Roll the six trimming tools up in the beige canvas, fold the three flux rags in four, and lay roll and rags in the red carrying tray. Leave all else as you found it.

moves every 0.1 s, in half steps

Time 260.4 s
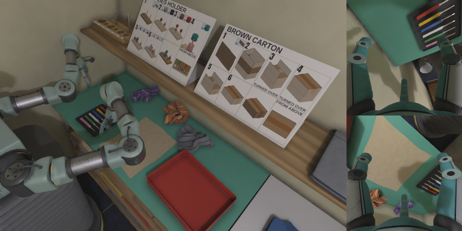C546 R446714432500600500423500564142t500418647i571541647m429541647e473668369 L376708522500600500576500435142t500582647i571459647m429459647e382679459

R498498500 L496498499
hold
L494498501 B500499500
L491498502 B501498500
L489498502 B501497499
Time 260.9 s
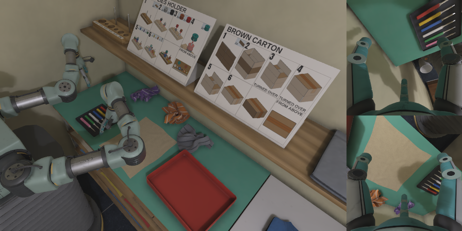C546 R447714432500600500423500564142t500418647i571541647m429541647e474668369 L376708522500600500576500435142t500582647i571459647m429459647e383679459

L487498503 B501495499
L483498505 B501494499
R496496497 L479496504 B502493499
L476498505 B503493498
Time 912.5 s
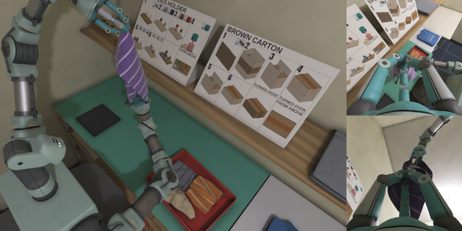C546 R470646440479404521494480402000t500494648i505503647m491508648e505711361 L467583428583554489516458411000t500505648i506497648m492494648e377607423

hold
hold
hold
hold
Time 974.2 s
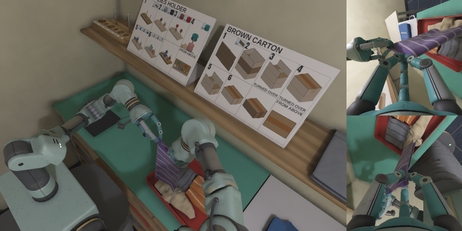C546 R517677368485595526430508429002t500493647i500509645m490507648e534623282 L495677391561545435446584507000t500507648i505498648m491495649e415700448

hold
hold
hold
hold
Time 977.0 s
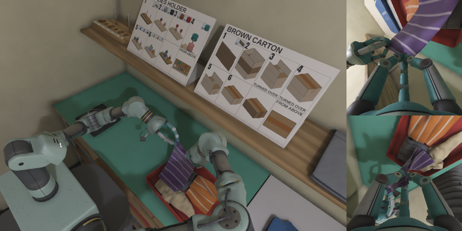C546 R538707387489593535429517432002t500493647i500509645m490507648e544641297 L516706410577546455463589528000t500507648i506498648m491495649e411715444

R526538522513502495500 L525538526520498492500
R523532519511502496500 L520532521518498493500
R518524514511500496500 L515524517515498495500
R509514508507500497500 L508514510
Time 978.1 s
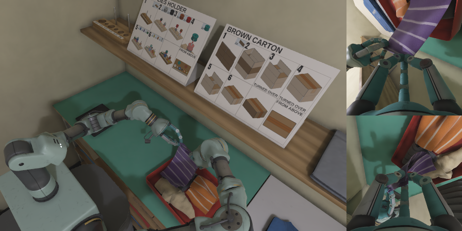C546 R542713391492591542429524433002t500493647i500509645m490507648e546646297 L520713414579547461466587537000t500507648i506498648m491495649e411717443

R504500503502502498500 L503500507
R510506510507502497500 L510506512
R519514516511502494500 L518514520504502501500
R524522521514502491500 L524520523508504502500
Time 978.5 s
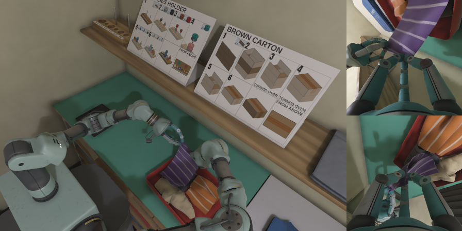C546 R544715393494589545429528435002t500493647i500509645m490507648e547648297 L522714416578548461466586538000t500507648i506498648m491495649e412717443

R524526521514502491500 L525524526511506504500
R523528519514502491500 L522526523515506505500
R517532516514504491500e507524506 L516530520519508508500
R512534511514504491500e507524506 L513530515523510509500
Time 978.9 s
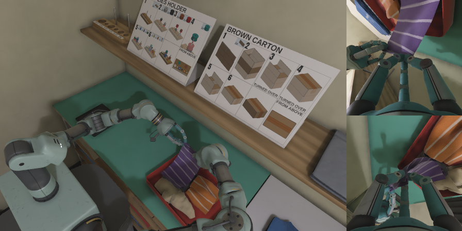C546 R548720397499586552430536438002t500493647i500509645m490507648e548652297 L526719420575553462466582546000t500507648i506498648m491495649e416715442

R509536508512504490500e505520503 L510530510529514510500
R505534503510502492500 L507530506534516513500
R498528498508500493500 L500524500538516514500
R491522492 L493520494538516514500
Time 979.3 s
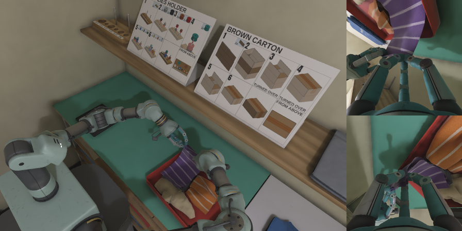C546 R549725398503583556431542441002t500493647i500509645m490507648e549655297 L528724421569563465465571561000t500507648i506498648m491495649e420709443

R484516487503498495500 L484514488536516514500
R479514483501498494500 L479510483536516514500
R477510481499498494500 L475508481536516514500
R478510479499498494500 L476508479536516514500
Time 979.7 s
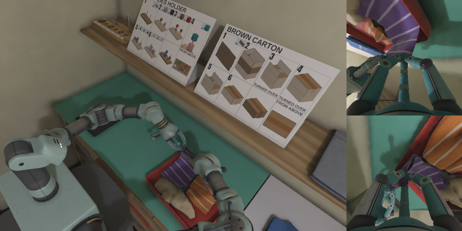C546 R546728396505582557433545441002t500493647i500509645m490507648e549656296 L525727418561575474468553578000t500507648i506498648m491494649e422703444

R478508479499498496500 L476508479534518513500
R478508479499498496500 L476506479534518513500
R476506477499498496500 L476506477536518516500
R476506477499498496500 L474506476536516516500
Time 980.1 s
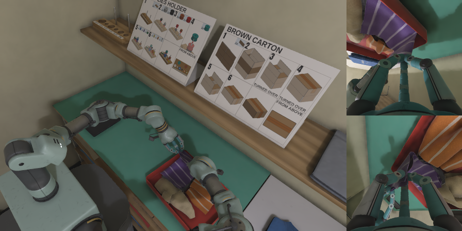C546 R543730393506582556435546440002t500493647i500508645m490507648e550656294 L521729415553583484473535590000t500507648i506498648m491494649e424697445

R476506477501498494500 L474506476536516514500
R476508477501496494500 L474506476536516514500
R476510477 L474508476536516514500
R476512477499498496500 L474510476536516516500
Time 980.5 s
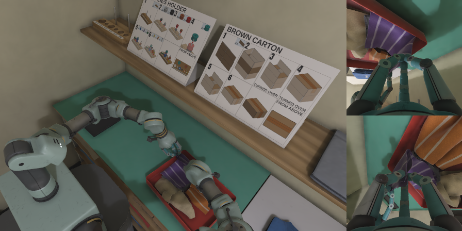C546 R539731389507582557437548439002t500493647i500508645m490507648e550657292 L518731411546589496480514597000t500507648i506498648m491494649e428690444

R476514477499498496500 L474514476536516516500
R476516477499498494500 L472516476536516516500
R476518477499498494500 L472518478536516514500
R476518479499498494500i475477473 L472518478534516513500
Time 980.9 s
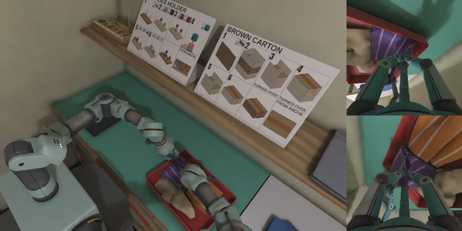C546 R535735386508582557440550438002t500493647i500508645m490507648e550659291 L514734408540591510489494599000t500507648i506498648m491494649e433683442

R479516481 L475516481530514512500
R485512485499498496500 L479514485524510511500
L485508493515506507500
R495502493
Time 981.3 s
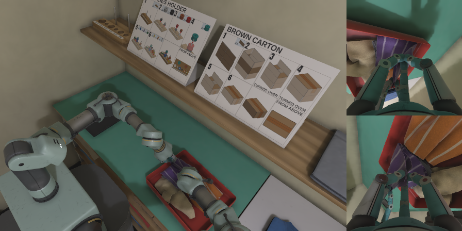C546 R533737384509582557441550437002t500493647i500508645m490507648e551661290 L512736406537591519495482598000t500507648i506498648m491494649e437679440

L492502500
hold
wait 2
R497500493500500498500 L490504498505500503500
R492504490503500496500 L487508493512502502500
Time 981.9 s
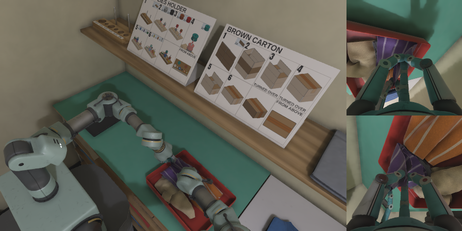C546 R533737384509582557442551437002t500493647i500508645m490507648e551661290 L512736405536591520496481598000t500507648i506498648m491494649e437679440

R487510485503500495500 L482514488520502504500
R483516482504500493500 L479518483523504505500
R484520480504500493500 L477522481525504505500e534474472
R481522482504500493500e503524496 L475526481525504505500e538468473
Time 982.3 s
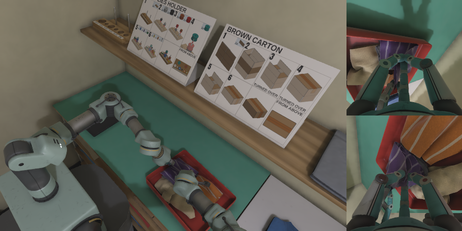C546 R531740382512580558443554437002t500493647i500508645m490507648e551665289 L510739403536589529499470595000t500507648i506498648m491494649e441677437

R481522482504500493500 L475528483525504505500e538466467
R481522482504500493500 L475528483523504505500e535474469
R481524482503500495500 L477528485520502504500e536476465
R483522482503500495500 L477528485518502504500e531484470
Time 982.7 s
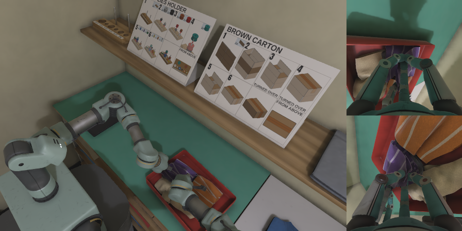C546 R528744380514579560446557438002t500493647i500508645m490507648e552669289 L507743400535585539502458591000t500507648i506498648m491494649e447672431

R487520485 L480524488514502503500e526486473
R488514489 L481520492512500502500e521488478
R493508492500500498500
L488506500
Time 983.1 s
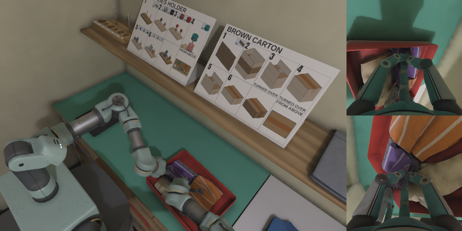C546 R526747378515578561447558439002t500493647i500508645m490507648e552673289 L505746398535583544503452588000t500507648i506498648m491494649e451669427

hold
hold
hold
R494498491504502499500 L488500498507498497500
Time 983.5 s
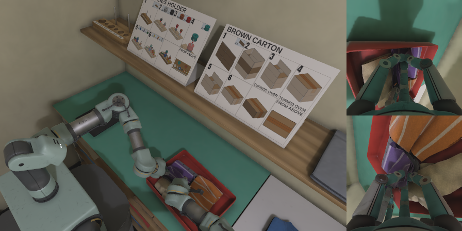C546 R526747378515578561447559439002t500493647i500508645m490507648e552673289 L505747398535582545503452587000t500507648i506498648m491494649e451669427

R490496488507502497500t500527482i475478474 L483500492511498494500i465518468e519484475
R488496487507500497500t500521487i481482482m528483479 L484500490514500493500t500478485i472514477m530518476e523476470
R492494488505500497500t500507495i496490494m513491491 L486498491t500491494i488505491m515509490e517478477
R493494492t500496499i509499501m501499498 L489498496t500504499i503496498m500500497e509486486
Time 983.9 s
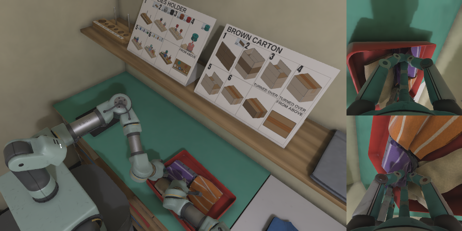C546 R524747377516575564448561441003t500492647i500508645m489506648e552675287 L503746397538578549501446584001t500508647i506499648m490494648e454666423

R495494495t500494500i512500502m500500499 L490496498502498498500t500506499i505495499m498500498
Ri513499503m500501499 Li505494499m498500498
Rt500497500i509499502m500501499 L496496499i504495500
Rt500499500i502499501 Li502499500
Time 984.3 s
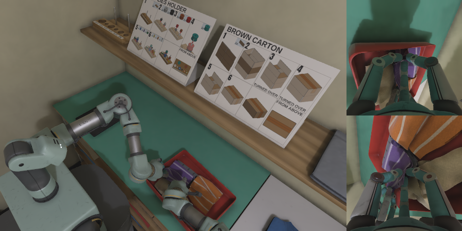C546 R524747376517575564448562441011t500486647i513506647m489506646e552676286 L503746397538578550500446584010t500513646i511492646m489494646e455664422

Rt500498500i501501500m498501500 Lt500502500i502499500m498499500
Rt500499500
R496496499t500497500i503503499m496502500 L496496499t500504500i503499500m496498500
Rt500497500 Li503499500
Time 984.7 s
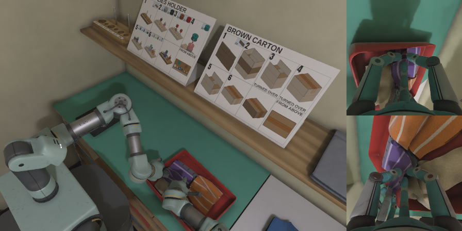C546 R524747376517575564448561441016t500484647i514508646m487508646e552676286 L503746397538578550500446584016t500516646i514492646m486492646e455664422

R496494499 L496494499
hold
Rt500497500i502501500m497502500 Lt500503500i503498500m498498500
R498496500 L496496499
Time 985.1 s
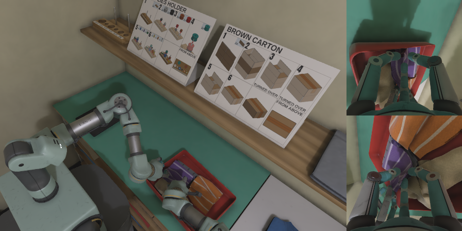C546 R524746376517575564448562441021t500481647i516509646m484509646e552675286 L503746397538578550500446584021t500519646i516491646m484491646e455664422

R496494497t500497500i502501500m497502500 L496494497t500503500m498498500
R493490492500500502500 L493490494
R489484485499500504500 L489484492
R488474479496498507500 L484476488
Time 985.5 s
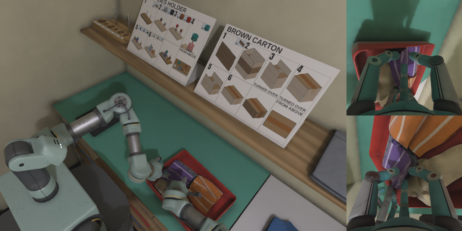C546 R523745375516576564447561441026t500479647i518510646m482511646e552675285 L502745396538578550500446584025t500521646i518490646m482489646e455663421

R488466477492498509500i501501500 L484468488i501500500m499500500
R494462480490498508500 L485464493
R499460485490498508500t500499500m499500500 L488462498498500502500t500501500i501499500
R504458491490498508500 L491460504
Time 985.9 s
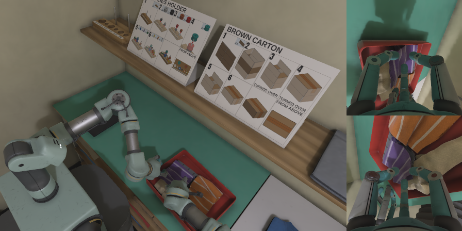C546 R523739372511579560445555437027t500478647i518511646m482511646e551668282 L500739395538578550501446584027t500522646i519489646m482489646e454659421

R509458494490498508500i501500500 L491458506497500504500i501499500m499499500
R512456492488498508500 L492456509495500503500
R512454492488498508500t500499500m499501500 L492456511495500503500t500501500
R514452493488498508500 L491454512493500503500
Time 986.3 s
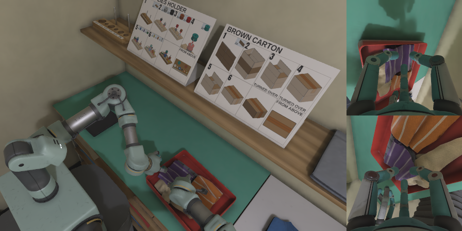C546 R525733370507583555443548433029t500477647i519511646m481511646e550660279 L499733396536580548501448586029t500522646i519489646m481489646e450655424

R514452493488498508500e490466488 L491452514493500505500
R513456495489498506500e495478487 L491456512
R509464496491498504500e496484491 L494464511495500503500
R505476497 L494476507
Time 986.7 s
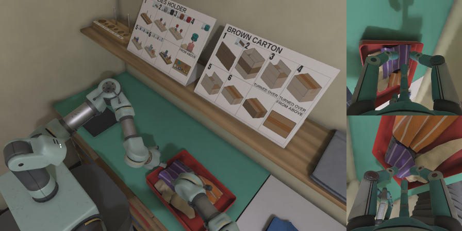C546 R527727369503586550442543430029t500477647i519511646m480512646e549655277 L498726398535582545503451587029t500523646i519489646m481489646e446651427

hold
hold
hold
L498498500
hold
hold
hold
R496496501
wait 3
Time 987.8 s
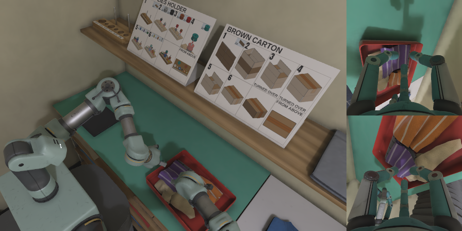C546 R527726369503587550442542430029t500477647i519511646m480512646e548654277 L498726398535582545503451587029t500523646i519489646m481489646e445650428

R505496495504502503500 L502498498497506504500
R515494489505504507500i501501500 L509496494495512505500
R527490479510506512500 L519496490490520510500
R536488473511506515500 L526496483487526512500
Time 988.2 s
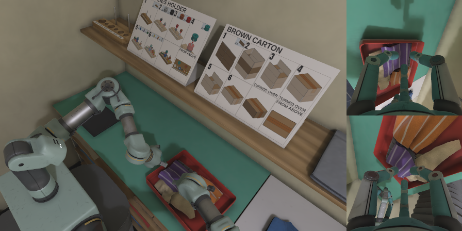C546 R529725368501586552440542432030t500477647i520511646m480512646e548656272 L500726398534584541509454588029t500523646i519489646m481489646e444651429

R541486470513508517500 L530498482485532513500t500496498i495503498m504503498
R543486470514508519500 L533498480485534513500t500501500i500501500m499500500
R543486470514508519500 L534498483485534513500t500497499i497502499m503502499
R545486471512508519500t500499500m499500500 L535498481485534511500t500494498i493504497m507504497
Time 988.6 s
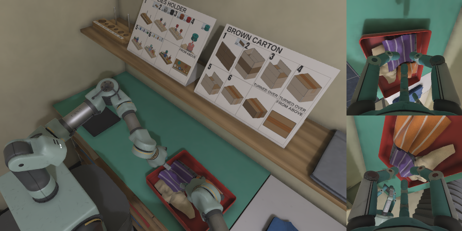C546 R536723363495581558433540438030t500477647i520512646m480512646e546661260 L505726394534590528528462588025t500522646i518490646m482490645e443654431

R543486470512508521500 L535498481485534511500t500490496i488507494m512507494
R543486470512508521500 L535498479488536510500t500503502i503498502m497498502
R541486472512508521500 L535500479488536510500t500506503
R543486472512508521500i501500500 L533500478490536510500t500506503m493496504
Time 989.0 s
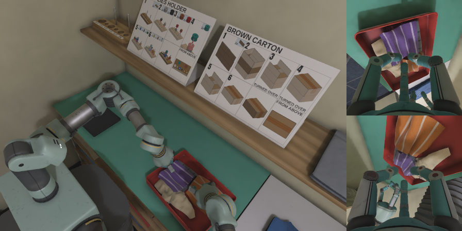C546 R544721358488576564426536443031t500476647i520512646m479512646e543667251 L511726390532594515547471583020t500520646i515491645m485491645e444657431

R540486474510506520500 L533502478490536508500i503498501
R540486474510506520500 L535502479492536507500
R540486476510506520500 L535506477492536507500
R540488476510506522500t500499500i501501500m499501500 L535508477492538507500t500499500i499501500m501500500
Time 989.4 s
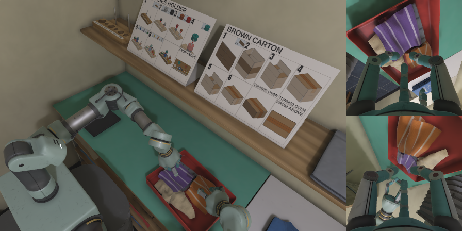C546 R551719354482570569420530448032t500476647i521512646m479512646e541670246 L517727386529596504564478573025t500521647i518490646m482490646e447659429

R540486476508506522500 L535514477492538507500i499500500m500500501
R538488475508506522500 L535520477493538505500m501500500
R537486477505506524500 L535526477495538505500
R537488477505506524500 L535530477495538505500
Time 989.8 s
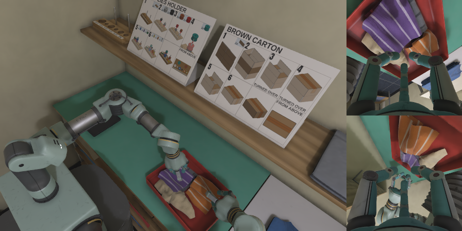C546 R557718350475564572415521452034t500475647i522513646m478512646e541672244 L523730382525597494579483558024t500520647i517490646m483490647e451664426

R537486479505506524500 L535536477495538503500
R537488479503504523500t500499500m499500500 L535538477495538503500t500499500i500501500m500501500
R535488481503504523500e509514514 L534540476496536501500t500496499i495503498m505503498
R532488482501504523500 L532538476496536501500t500499500i499501500m500501500
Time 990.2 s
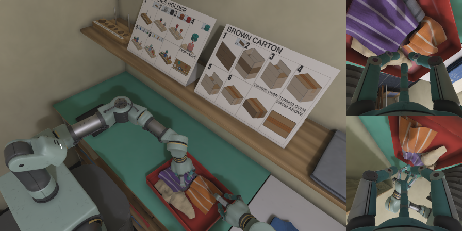C546 R564716347469559575411511455035t500475647i522513646m478512646e541673245 L529737378520597487590487540021t500519646i516491646m484491646e456669420

R526490485502502521500e511536517 L529536479498532502500
R521490488502502519500e507550518 L524528483498526500500i502499501m498499501
R514494491501502513500e505548513 L515520487498518500500
hold
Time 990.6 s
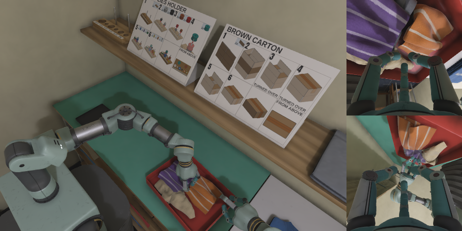C546 R568715345464554576410501456035t500474647i522513646m478512646e542680247 L534742375517597482596488526021t500519647i516491646m484491646e460674415

R501496496
hold
hold
hold
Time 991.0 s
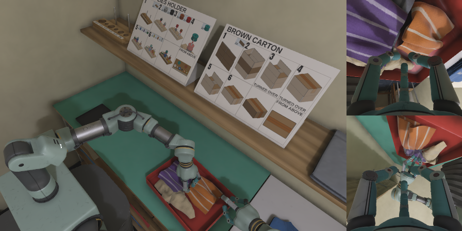C546 R568715344464554576410500457035t500474647i522513646m478512646e542681247 L534743375517597482596488524021t500519647i516491646m484491646e461675415

L498502500504500503500
L500506498507500506500t500499500i499501500m501500500
L502514498512500511500i499500500
L503520496516500513500
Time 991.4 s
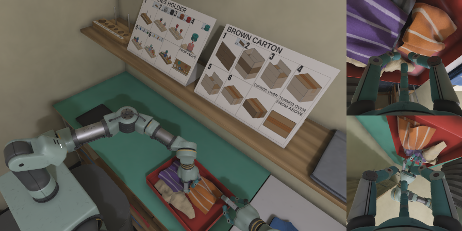C546 R568715344464554576410500457035t500474647i522513646m478512646e542681247 L535744375514598485597490524020t500518647i516491646m484491646e462675412

L503524496515500515500
L503526496514500513500
L500526498511500508500
L500526500507500506500
